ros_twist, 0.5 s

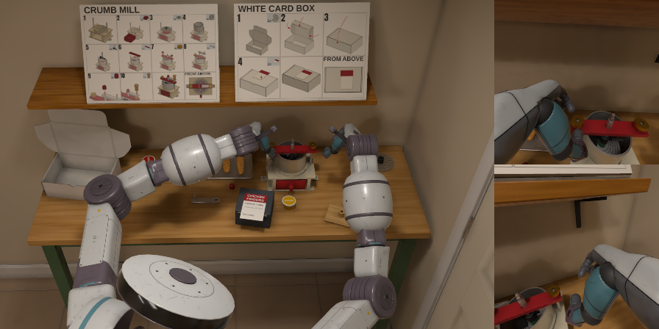R 1053 -150 1023, 18 57 -80, 97 -23 6, 25, tips 24 26 133, 25 90 135, 9 54 93. L 1004 51 999, 36 -42 -83, -80 -60 -4, 25, tips 24 -27 133, 25 -90 135, 9 -54 93. Base. Camera -400 -335 2303, 69 23 -69, 32 -95 1

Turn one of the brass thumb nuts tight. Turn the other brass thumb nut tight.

right_twist: {linear: {x: -0.006, y: 0.048, z: 0.002}, angular: {x: -0.41, y: -0.02, z: 0.59}}
right_gripper: {position: 0.025}
right_thumb: {thumb_x: 0.000, thumb_y: 0.000, thumb_z: 0.000}
right_index: {index_x: 0.000, index_y: 0.000, index_z: 0.000}
right_middle: {middle_x: 0.000, middle_y: 0.000, middle_z: 0.000}
left_twist: {linear: {x: 0.001, y: -0.006, z: -0.005}, angular: {x: 0.46, y: 0.27, z: -0.31}}
left_gripper: {position: 0.025}
left_thumb: {thumb_x: 0.000, thumb_y: 0.000, thumb_z: 0.000}
left_index: {index_x: 0.002, index_y: 0.002, index_z: 0.000}
left_middle: {middle_x: 0.000, middle_y: 0.000, middle_z: 0.000}
cmd_vel: {linear: {x: 0.000, y: 0.000}, angular: {z: 0.000}}
